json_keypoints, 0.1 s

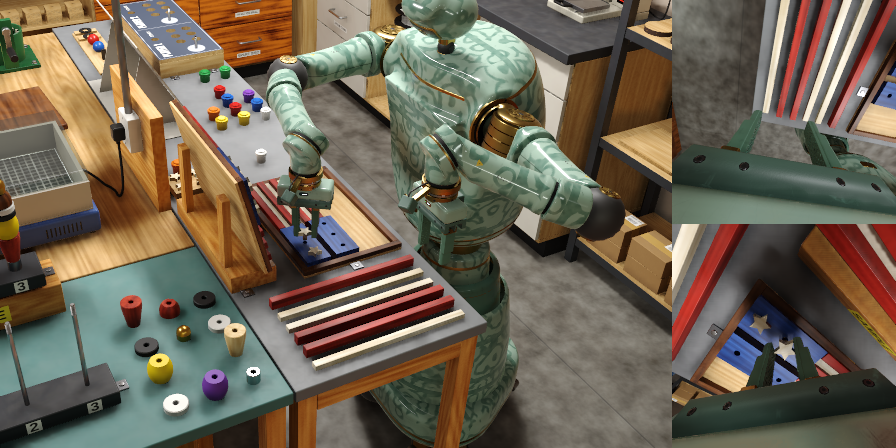R 488 97 60, -1 0 -100, 81 -58 -1, 27. L 360 378 162, -1 0 -100, 1 -100 0, 60. Base. Camera 1143 1408 1101, -40 -72 -57, -88 47 3
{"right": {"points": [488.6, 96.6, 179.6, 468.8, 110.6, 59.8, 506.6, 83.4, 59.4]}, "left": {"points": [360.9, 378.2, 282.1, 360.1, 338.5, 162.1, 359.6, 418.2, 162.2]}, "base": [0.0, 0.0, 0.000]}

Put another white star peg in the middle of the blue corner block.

{"right": {"points": [488.3, 96.2, 176.5, 479.3, 102.4, 56.6, 495.5, 90.8, 56.5]}, "left": {"points": [360.9, 378.1, 282.1, 360.2, 338.5, 162.1, 359.7, 418.2, 162.2]}, "base": [-0.1, -0.2, 0.000]}
